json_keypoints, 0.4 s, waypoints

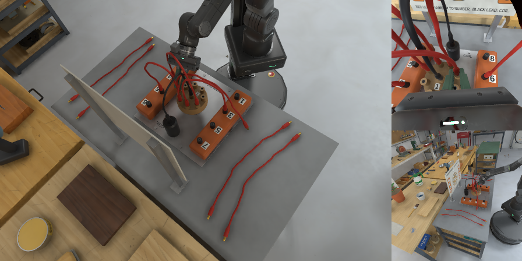R 373 -414 150, 59 -39 -71, -56 -83 0, 13. Base. Camera 970 -370 981, -43 -2 -90, 17 98 -10
{"arm": {"points": [302.2, -367.1, 235.4, 381.8, -400.6, 150.5, 363.5, -427.8, 150.4]}, "base": [0.0, 0.0, 0.000]}

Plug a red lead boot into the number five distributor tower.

{"arm": {"points": [301.4, -367.1, 228.5, 377.5, -405.7, 143.5, 366.2, -422.6, 143.5]}}
